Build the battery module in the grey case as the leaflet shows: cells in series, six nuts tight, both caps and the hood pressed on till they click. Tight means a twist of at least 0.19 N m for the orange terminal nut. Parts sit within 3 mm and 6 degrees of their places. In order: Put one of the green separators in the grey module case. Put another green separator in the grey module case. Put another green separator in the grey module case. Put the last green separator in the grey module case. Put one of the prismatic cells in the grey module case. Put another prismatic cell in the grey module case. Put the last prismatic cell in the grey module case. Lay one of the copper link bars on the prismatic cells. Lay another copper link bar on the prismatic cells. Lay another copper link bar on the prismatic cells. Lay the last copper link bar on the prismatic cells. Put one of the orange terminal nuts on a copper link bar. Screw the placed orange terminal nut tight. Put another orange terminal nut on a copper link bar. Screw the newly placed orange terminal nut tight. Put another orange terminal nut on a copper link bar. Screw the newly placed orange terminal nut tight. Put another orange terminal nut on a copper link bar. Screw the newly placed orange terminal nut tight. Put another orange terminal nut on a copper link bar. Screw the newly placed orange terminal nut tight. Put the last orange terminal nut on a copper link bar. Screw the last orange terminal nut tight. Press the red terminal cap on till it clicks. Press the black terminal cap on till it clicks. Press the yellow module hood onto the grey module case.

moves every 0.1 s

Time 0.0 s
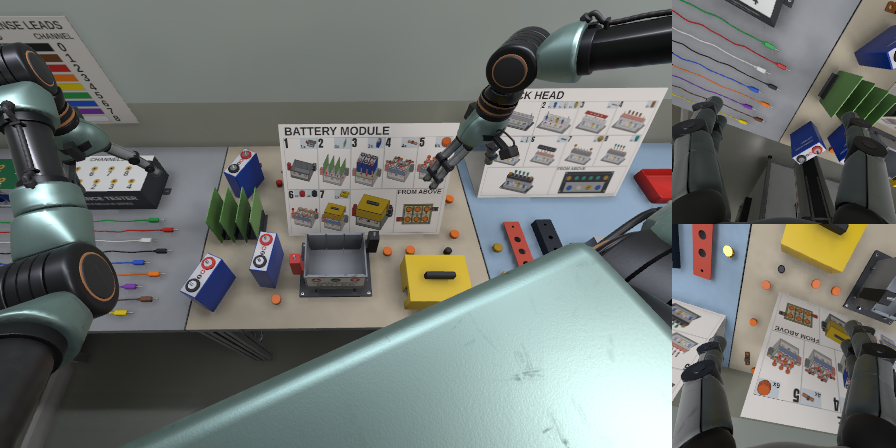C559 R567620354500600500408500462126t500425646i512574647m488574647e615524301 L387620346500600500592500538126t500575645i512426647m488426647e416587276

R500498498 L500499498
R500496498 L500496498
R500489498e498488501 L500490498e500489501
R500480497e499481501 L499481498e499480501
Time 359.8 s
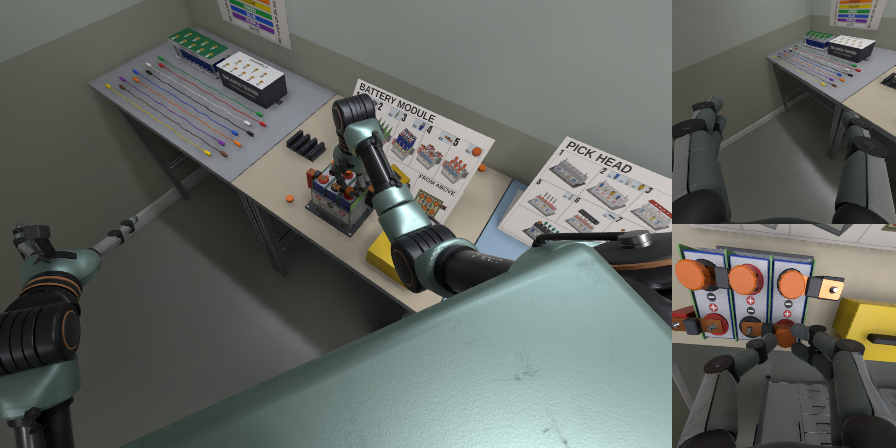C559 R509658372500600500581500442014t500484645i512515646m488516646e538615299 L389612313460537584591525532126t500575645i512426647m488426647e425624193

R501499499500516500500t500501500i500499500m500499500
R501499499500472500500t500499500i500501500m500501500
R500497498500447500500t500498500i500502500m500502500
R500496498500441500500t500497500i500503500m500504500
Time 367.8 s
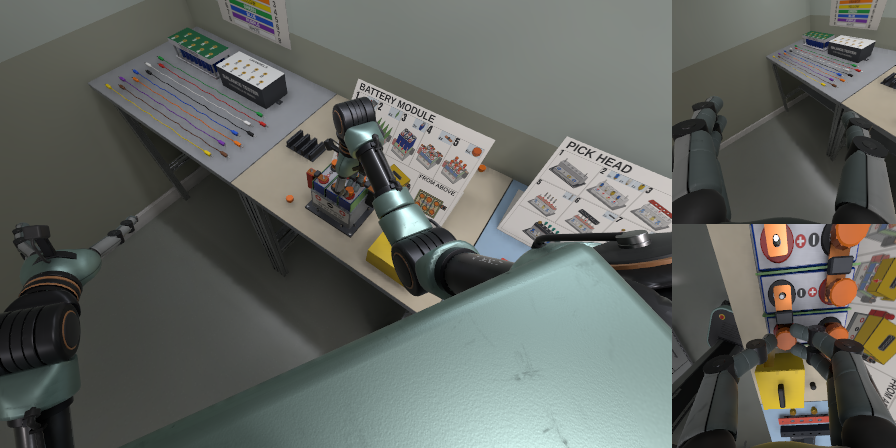C559 R509659371500600500569500572013t500484644i512514645m488514646e539615298 L389612313460537584591525532126t500575645i512426647m488426647e425624193

R501499500500544500500
R501499500500540500500
R501499500500531500500
R501498500500522500500
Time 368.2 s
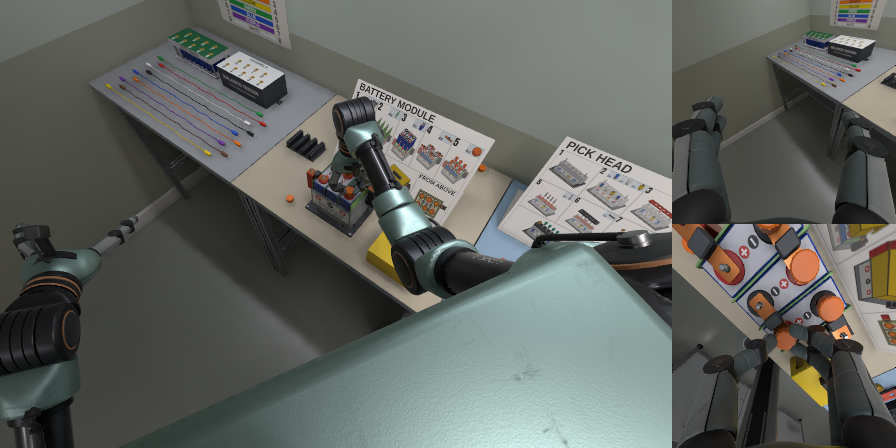C559 R509659371500600500597500524012t500484644i512513645m488514646e539615299 L389612313460537584591525532126t500575645i512426647m488426647e425624193

R501499499500512500500
hold
hold
R501499499500501501500t500524488i500484493m500481492
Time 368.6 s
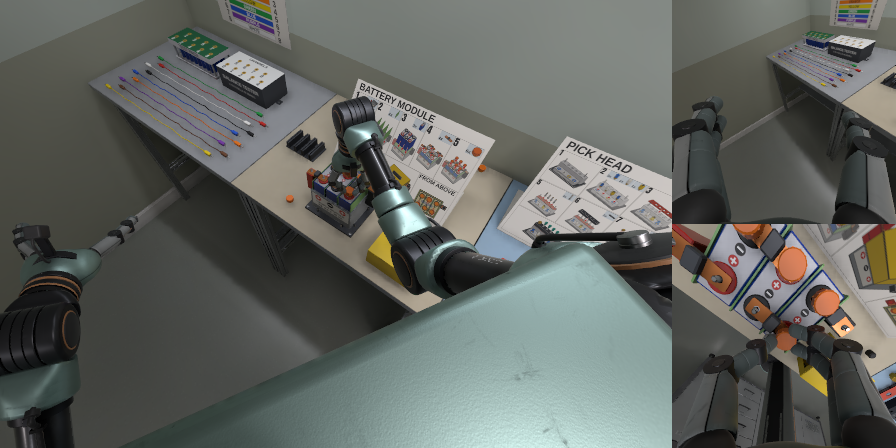C559 R509659371500600500599500514012t500484644i512513645m488514646e538615299 L389612313460537584591525532126t500575645i512426647m488426647e425624193

Rt500508497i500494498m500493498
Rt500499500i500501500m500501500
Rt500498500i500502500m500502500
Rt500497500i500504500m500503500
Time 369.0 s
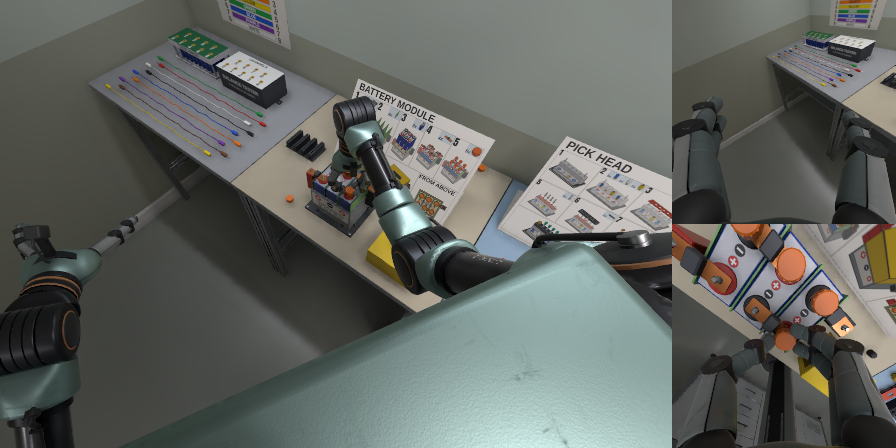C559 R509659371500600500599500513018t500482645i512515645m488517647e539615299 L389612313460537584591525532126t500575645i512426647m488426647e425624193

hold
Rt500498500i500503500m500502500
Rt500499500
Ri500502500m500502500
Rt500499500i500502501m500502500
Rt500498500i500502501m500502500
Ri500502501
R501498499
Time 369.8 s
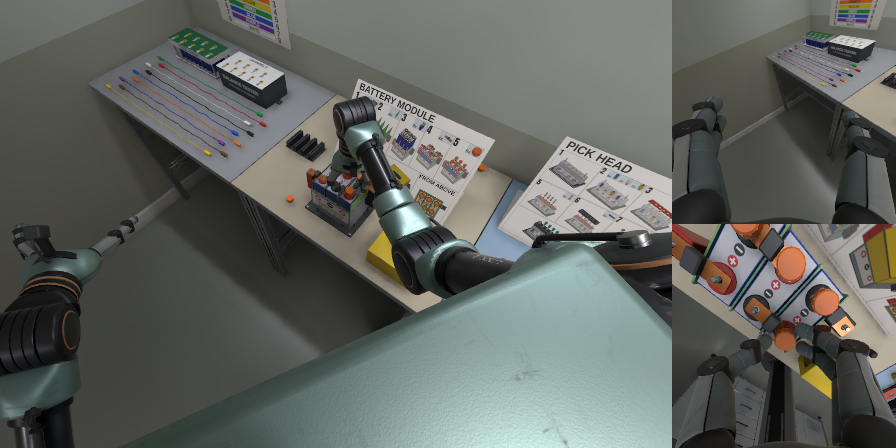C559 R509659371500600500599501513026t500478645i512520646m488521647e539615299 L389612313460537584591525532126t500575645i512426647m488426647e425624193

R501493499
R500486499t500498501i500503500m500502500
R500478499501499500500
R502473498502496500500m500502500
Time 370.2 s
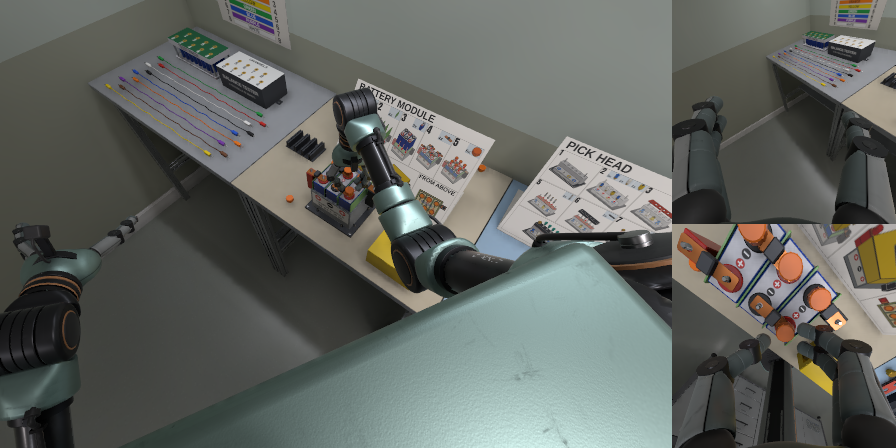C559 R509653371500600501599500514029t500476646i512523647m488523647e538615299 L389612313460537584591525532126t500575645i512426647m488426647e425624193

R506472496506485501500t500499500
R511474495511472501500
R516477493513464500500
R519478492513461498500
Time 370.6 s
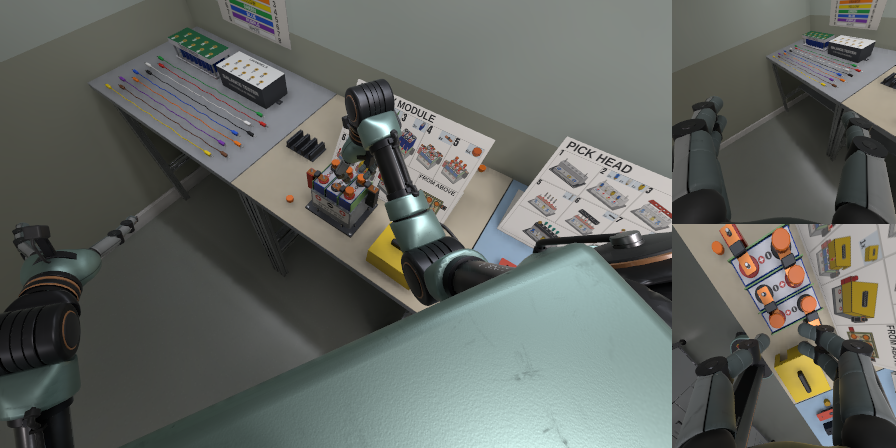C559 R514643370496599515585496552031t500476646i512523647m488523647e543618295 L389612313460537584591525532126t500575645i512426647m488426647e425624193

R519479492512459495500
R519479492511458493500
R518482493510462493500
R516485494509468493500
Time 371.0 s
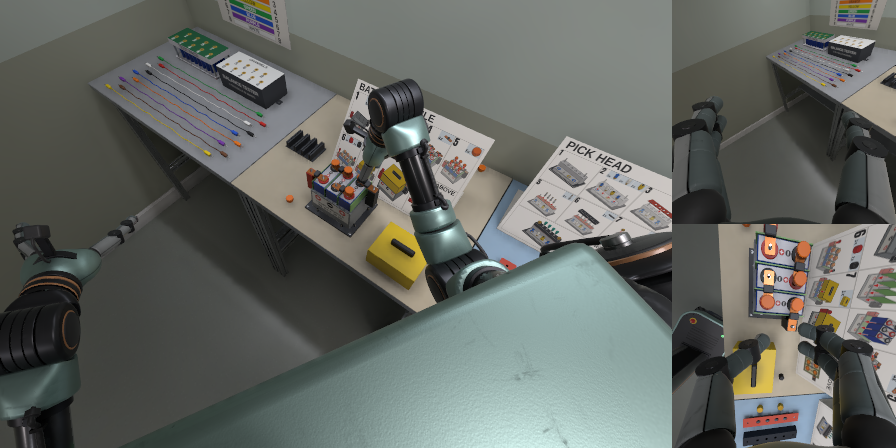C559 R521635367493596528543478588031t500476646i512523647m488523647e554621291 L388612313460537584591525532126t500575645i512426647m488426647e425624193

R512489495507476494500
R508492496505484496500
R504495497503491498500
hold
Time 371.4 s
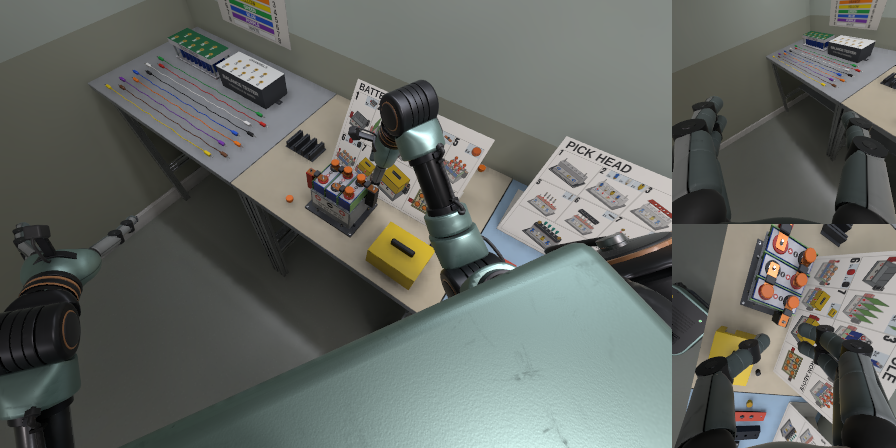C559 R524632366491594533523470593031t500476646i512523647m488523647e560621289 L388612313460537584591525532126t500575645i512426647m488426647e424624193

hold
hold
hold
hold
B507498500
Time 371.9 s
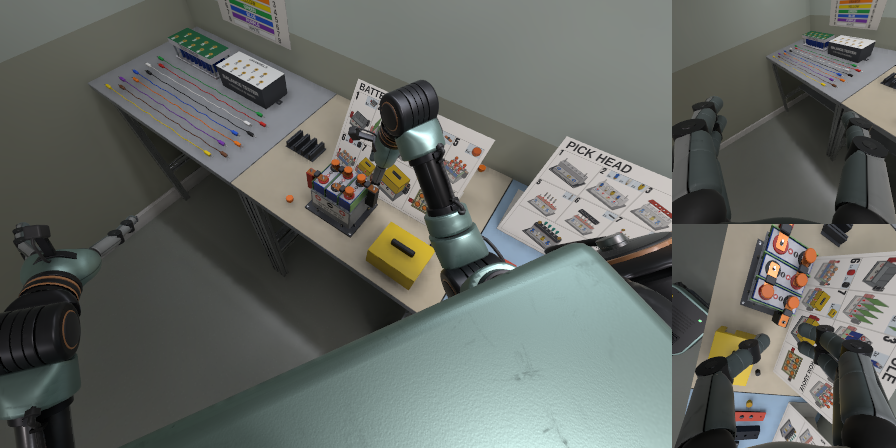C559 R524632366491594532523470593031t500476646i512523647m488523647e560621289 L388612313460537584591525532126t500575645i512426647m488426647e425624193

B518495500
B532492499
B543489499
B553486499
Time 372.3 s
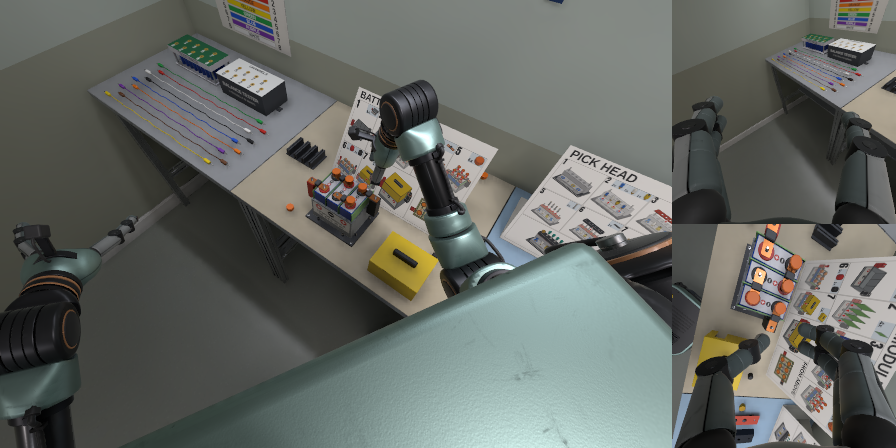C559 R523631367491594533523470592031t500476646i512523647m488523647e559622292 L388611314460536584591525532126t500575645i512426647m488426647e424625197

B557484499
B560484499
B560484499
B556485499
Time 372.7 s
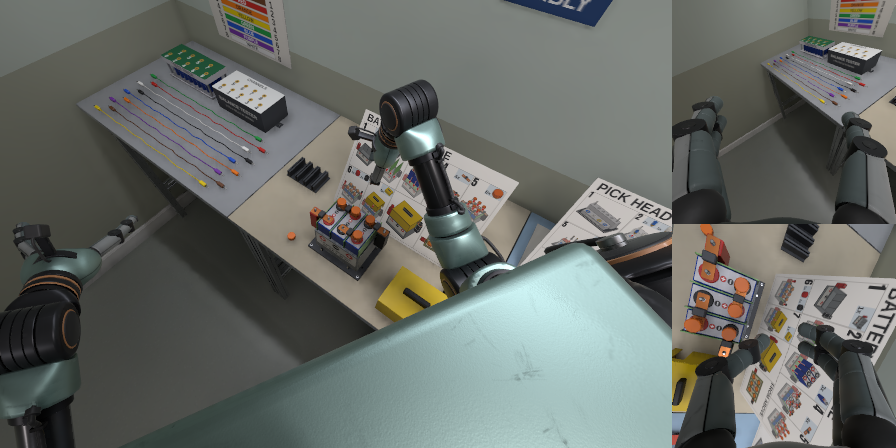C559 R524632366491594532523471593031t500476646i512523647m488523647e560621288 L388612313460537584591525532126t500575645i512426647m488426647e425624193

B550487499
B539490500
B530493500
B516496500
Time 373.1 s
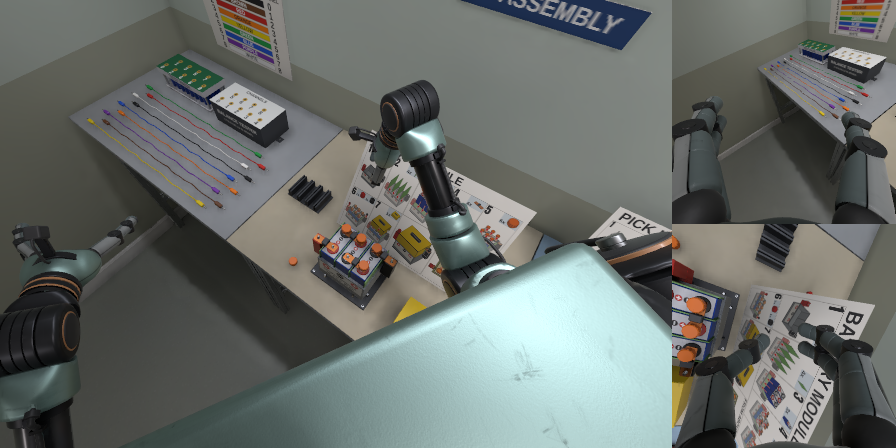C559 R524632365491594532523471593031t500476646i512523647m488523647e561621287 L389612312460537584591525532126t500575645i512426647m488426647e425624191

hold
hold
R501497496
hold
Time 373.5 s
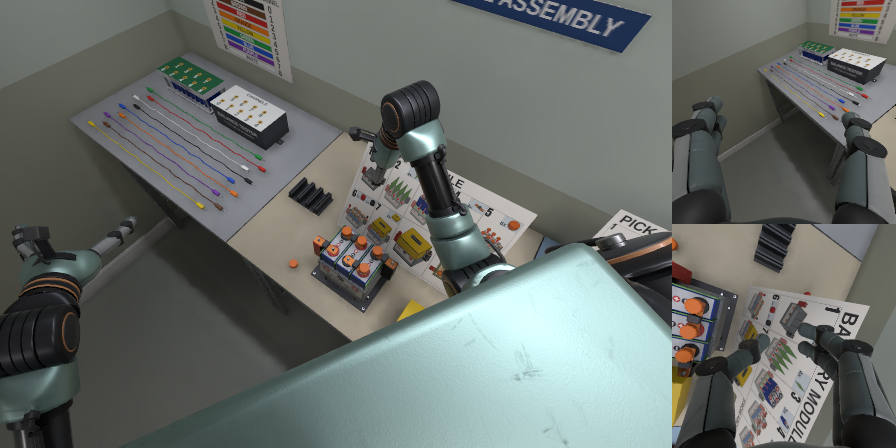C559 R524632366491594533523470593031t500476646i512523647m488523647e560621290 L389611313460537584591525532126t500575645i512426647m488426647e424624193

hold
hold
hold
hold
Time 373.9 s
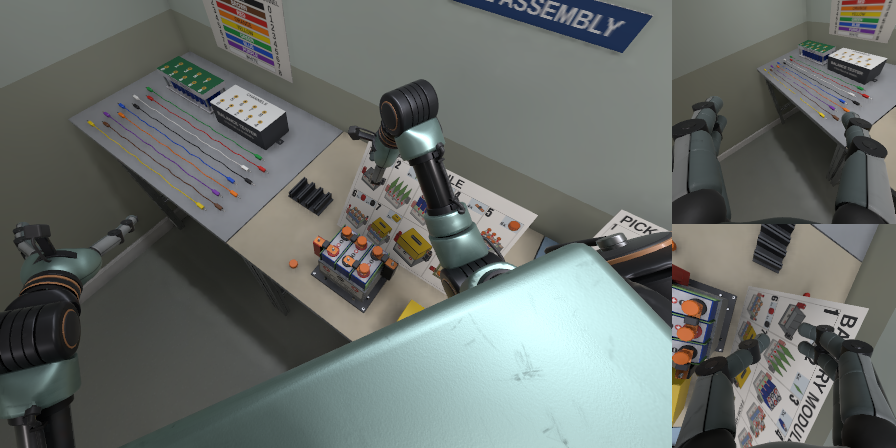C559 R524632366491594532523471593031t500476646i512523647m488523647e560621289 L388612313460537584591525532126t500575645i512426647m488426647e425624193

hold
hold
R504489499502498500500
R509479500504496499500
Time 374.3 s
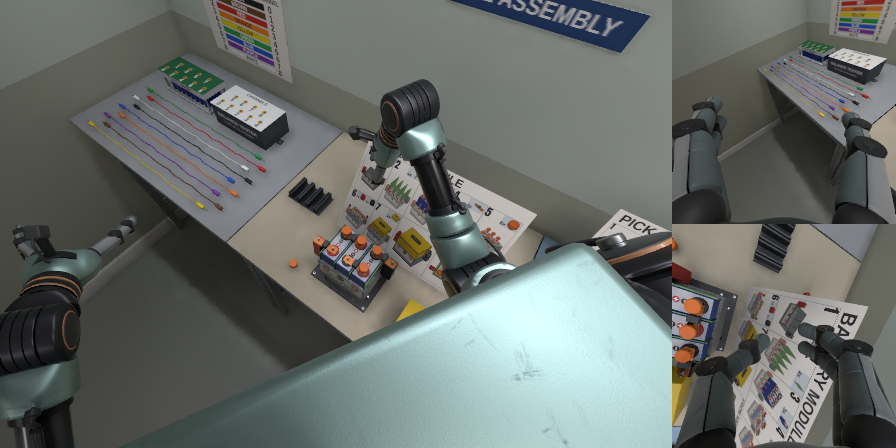C559 R524631366491594533522469593031t500476646i512523647m488523647e561621290 L388612313460537584591525532126t500575645i512426647m488426647e425624194

R521472500504493497500
R535471499502490496500
R546478499498488494500
R552486498493487493500
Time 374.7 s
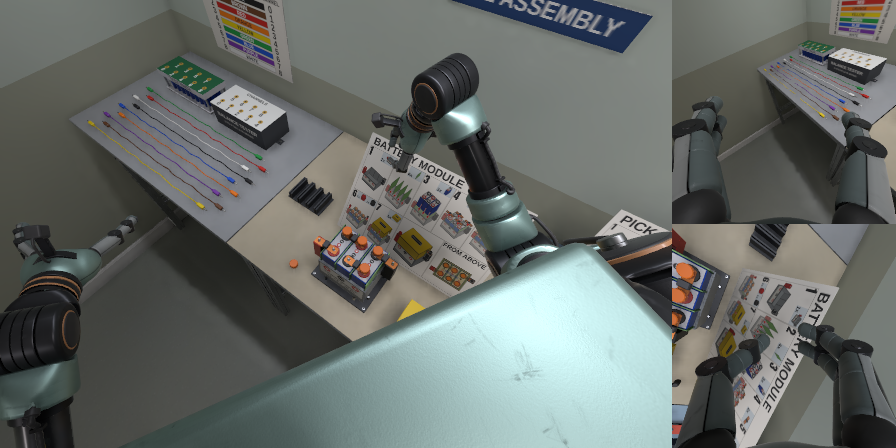C559 R537620366492593535508466594031t500476646i512523647m488523647e582612296 L389612313460537584591525532126t500575645i512426647m488426647e425624193

R553492499492486493500
R550497499494487494500
R549500499495487492500
R551501499493486486500
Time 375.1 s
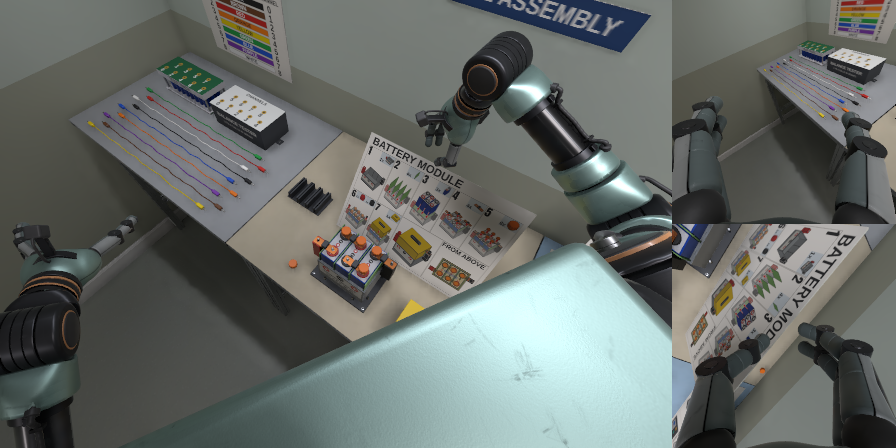C559 R558619366497597524486475596031t500476646i512523647m488523647e610588296 L388612313460537584591525532126t500575645i512426647m488426647e424624193

R555503499491486481500
R555506499488487479500
R555507499487487478500
R555509499487486481500
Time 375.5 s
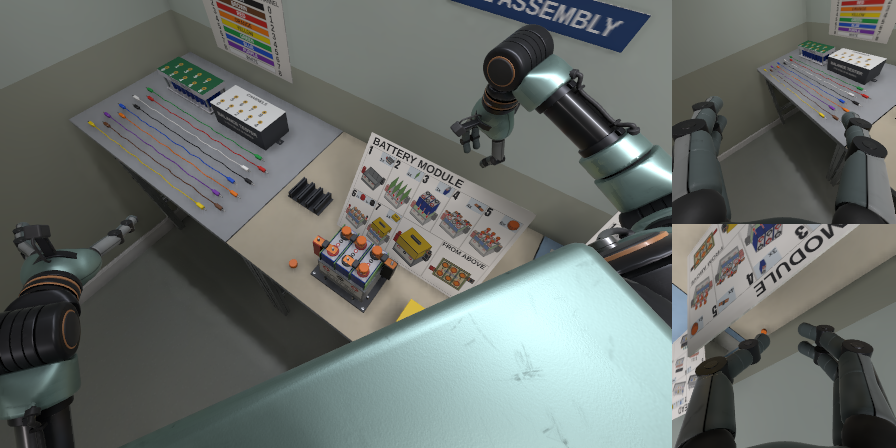C559 R582621366521597510463498593031t500476646i512523647m488523647e613584296 L388612314460537584591525532126t500575645i512426647m488426647e424624194

R555511498488486485500
R557515498487486485500
R555519498487486486500
R550526498488487490500
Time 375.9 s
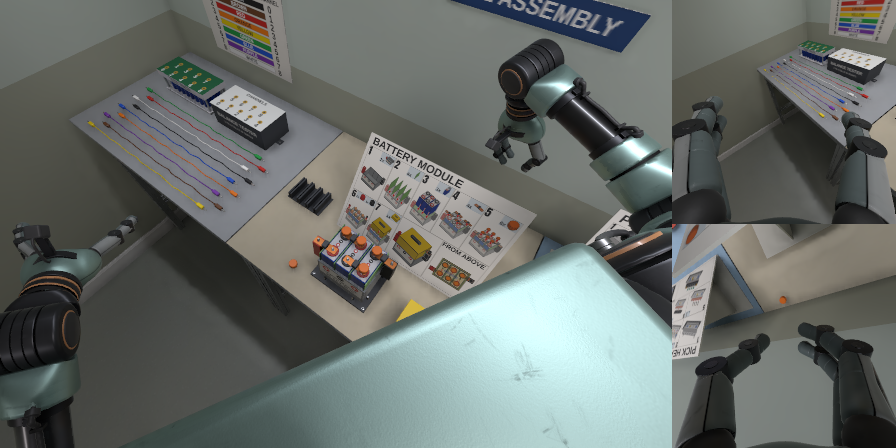C559 R606628366540592499447524581031t500476646i512523647m488523647e615582294 L388612313460537584591525532126t500575645i512426647m488426647e424624193

R548533498490487495500
R544540498492487500500
R538544498495488505500
R531548498498489511500
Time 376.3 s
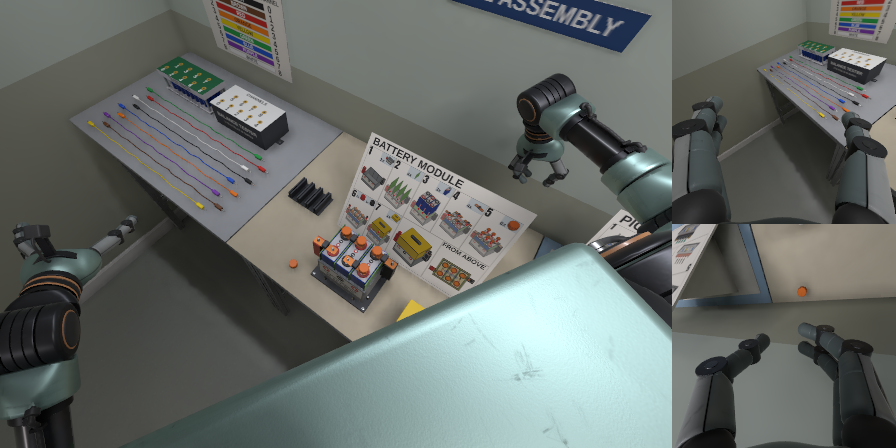C559 R625644365541591495434534567031t500476646i512523647m488523647e617582290 L388612313460537584591525532126t500575645i512426647m488426647e424624193

R526552498501489515500
R520555498504489520500
R514554498506490521500
R508549498506492518500
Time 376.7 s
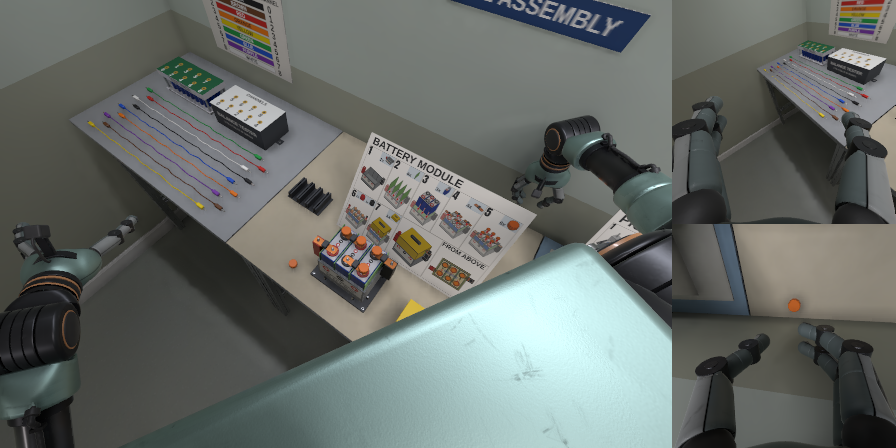C559 R633667365517599502418513556031t500476646i512523647m488523647e616585288 L388612314460537584591525532126t500575645i512426647m488426647e424624193

R503543499505494513500
R500532500503496507500
R499521499501497502500
R499509499
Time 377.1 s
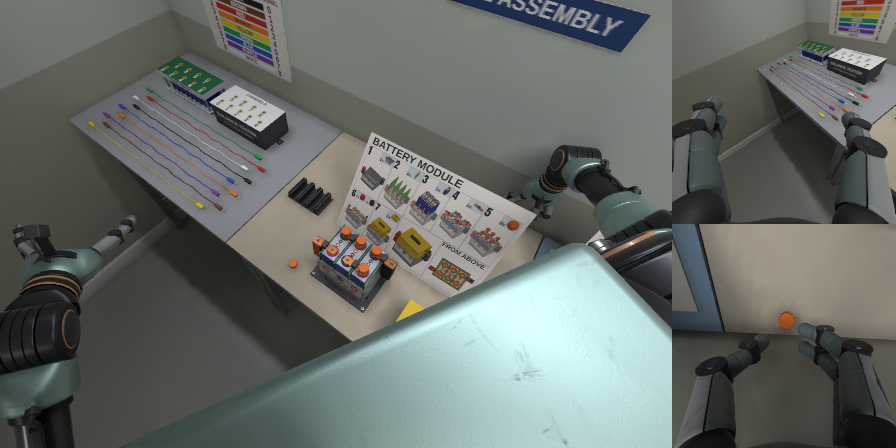C559 R634682365504600507414500551031t500476646i512523647m488523647e610593290 L388612314460537584591525532126t500575645i512426647m488426647e424624193

R499502498
R500498498501500500500
R500498498
hold
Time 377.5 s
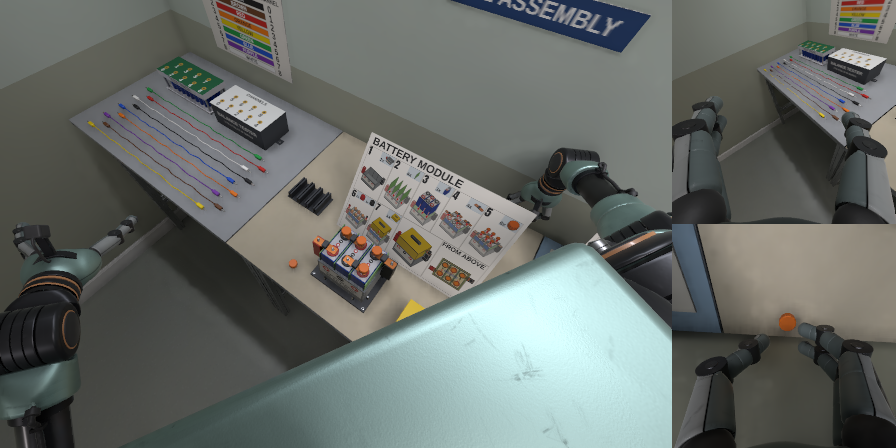C559 R634683365504600508414500550031t500476646i512523647m488523647e610593290 L388612314460537584591525532126t500575645i512426647m488426647e424624194

hold
hold
hold
R498498499
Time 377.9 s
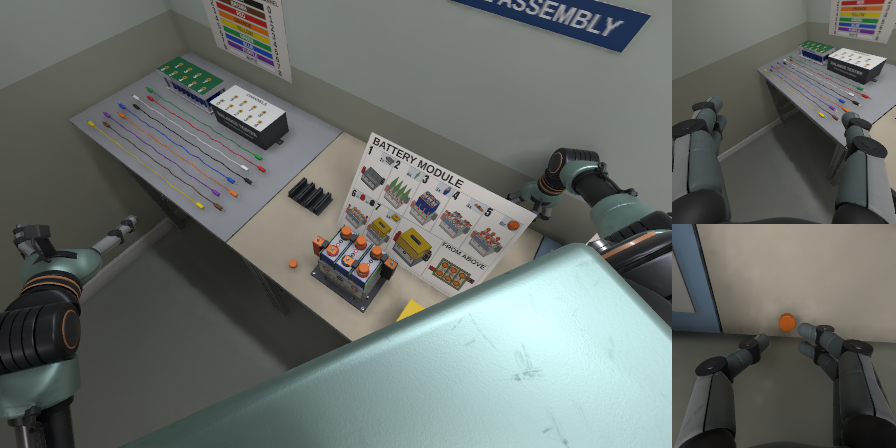C559 R634683365504600508414500551031t500476646i512523647m488523647e610593290 L388612314460537584591525532126t500575645i512426647m488426647e424624193

R497498499
hold
hold
hold
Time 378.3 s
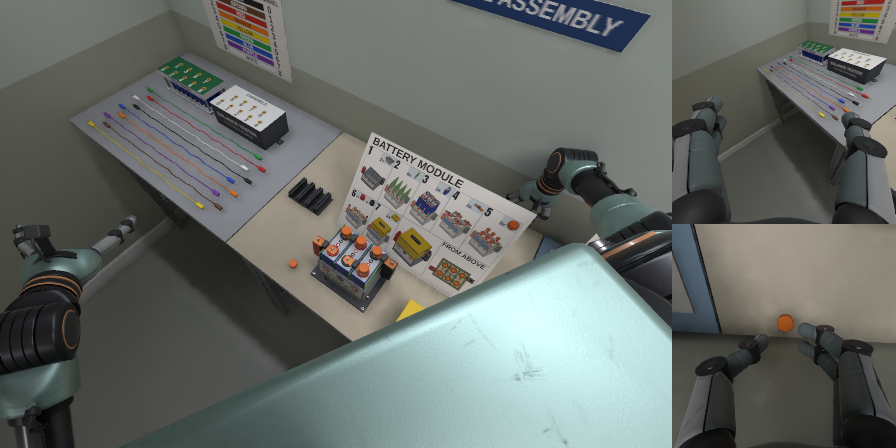C559 R633683365504600508414500551031t500476646i512523647m488523647e609593290 L388612314460537584591525532126t500575645i512426647m488426647e424624193

R499503499
R499507499
R499512498
R499514498
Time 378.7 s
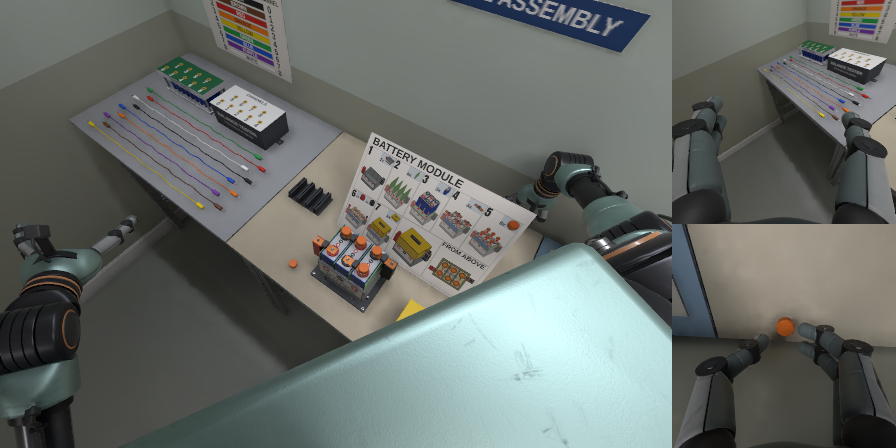C559 R633687365504600507414500551031t500476646i512523647m488523647e607595291 L388612314460537584591525532126t500575645i512426647m488426647e424624193

R498515499
R499512500t500505500i500496500m500496500
R499509499i500495500m500495500
R499506498t500505500m500495500
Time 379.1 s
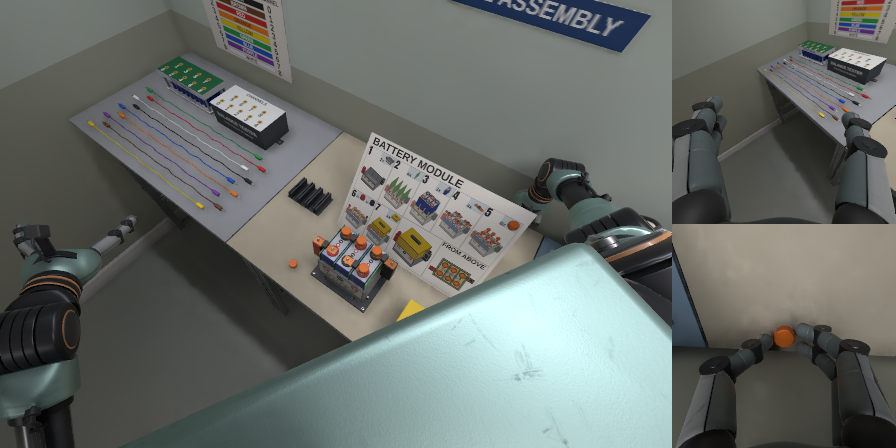C559 R633692365504600507414500550024t500480646i512520647m488520647e603598295 L388612313460537584591525532126t500575645i512426647m488426647e424624193

Rt500505500i500495500m500495500
Rt500505500i500495500m500495500
Rt500505500i500495500m500495500
Rt500500499i500495500m500499500
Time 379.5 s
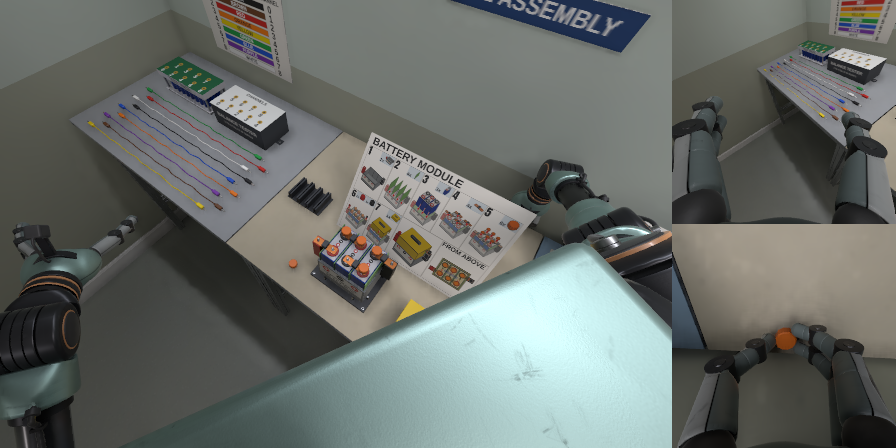C559 R633693365504600508414500550017t500483646i512516647m488517647e602598295 L388612314460537584591525532126t500575645i512426647m488426647e424624193

R500499499t500504498i500498499m500497498
Rt500508497i500496498m500494498
Rt500512496i500495497m500492497
Rt500509497i500495498m500493498
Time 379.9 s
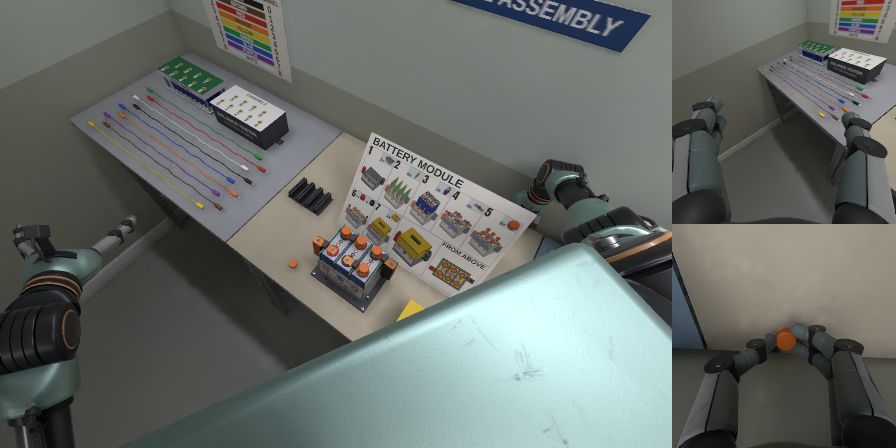C559 R633693365504600508414500551015t500484645i512515646m488517647e602598296 L388612313460537584591525532126t500575645i512426647m488426647e424624193

hold
hold
R500491499
R500482499500499500500
R501470499500498500500t500508497m500492497
